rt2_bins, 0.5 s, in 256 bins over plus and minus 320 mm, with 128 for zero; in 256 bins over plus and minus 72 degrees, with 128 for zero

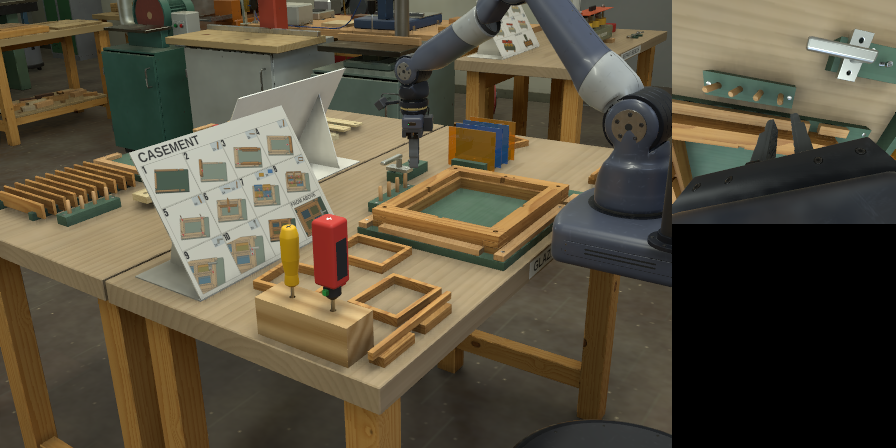R 590 -42 93, -1 0 -100, 45 -90 0, 22. Base. Camera -321 1456 642, 57 -73 -38, -80 -60 -4

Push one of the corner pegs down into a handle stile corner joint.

0 135 131 128 128 129 132 204 128 128 128
